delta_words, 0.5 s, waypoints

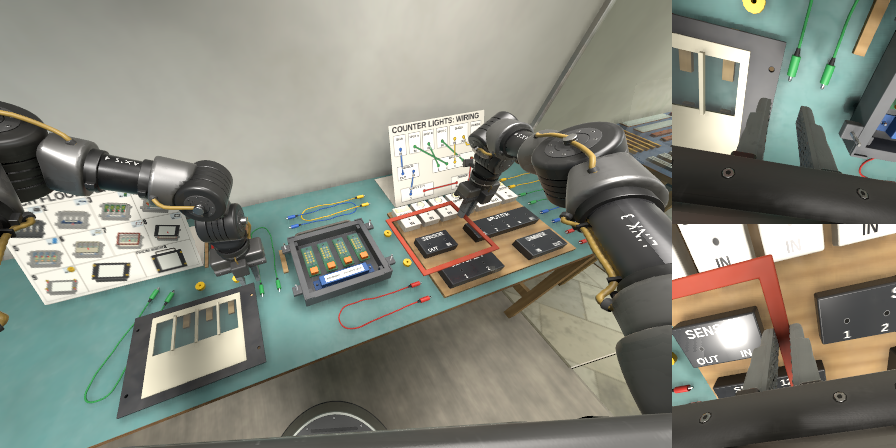R 413 555 557, 0 100 0, 94 0 35, 13. L -221 555 320, 0 100 0, 94 0 34, 26. Base. Camera 1530, 0 74 67, 100 0 0

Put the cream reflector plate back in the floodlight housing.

R right 0 tipaway 0 close 13 L left 131 down 13 near 98 tipaway 0 B500500500
